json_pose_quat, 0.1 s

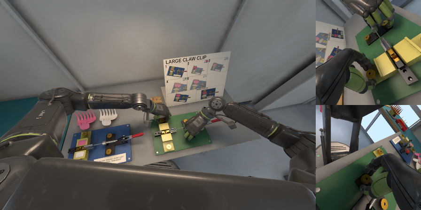R 298 -163 35, -1 1 -100, -66 75 2, 31, tips 15 22 125, 24 68 125, 7 69 125, -10 40 66, -21 39 60. L 375 4 35, 1 -1 -100, -28 96 -1, 31, tips 15 -23 124, 23 -69 125, 6 -69 125, -10 -40 66, -21 -40 59. Base. Head 5 56. Camera 94 5 611, 55 5 -83, 9 -100 0
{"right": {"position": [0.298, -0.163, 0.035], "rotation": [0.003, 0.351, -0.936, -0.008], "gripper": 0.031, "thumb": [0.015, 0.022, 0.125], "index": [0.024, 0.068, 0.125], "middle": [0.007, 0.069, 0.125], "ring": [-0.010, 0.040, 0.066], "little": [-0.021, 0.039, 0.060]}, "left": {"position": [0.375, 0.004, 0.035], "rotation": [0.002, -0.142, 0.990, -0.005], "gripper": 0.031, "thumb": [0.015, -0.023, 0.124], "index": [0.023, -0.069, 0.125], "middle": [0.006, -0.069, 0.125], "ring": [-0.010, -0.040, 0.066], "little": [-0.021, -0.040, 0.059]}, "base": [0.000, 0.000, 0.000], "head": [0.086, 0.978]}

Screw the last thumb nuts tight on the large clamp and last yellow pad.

{"right": {"position": [0.298, -0.163, 0.034], "rotation": [0.002, 0.379, -0.925, -0.002], "gripper": 0.005, "thumb": [0.016, 0.035, 0.122], "index": [0.023, 0.062, 0.124], "middle": [0.006, 0.063, 0.123], "ring": [-0.010, 0.040, 0.064], "little": [-0.021, 0.039, 0.058]}, "left": {"position": [0.374, 0.004, 0.034], "rotation": [0.000, -0.188, 0.982, 0.002], "gripper": 0.023, "thumb": [0.016, -0.031, 0.123], "index": [0.023, -0.065, 0.124], "middle": [0.006, -0.066, 0.124], "ring": [-0.010, -0.040, 0.065], "little": [-0.022, -0.040, 0.058]}}
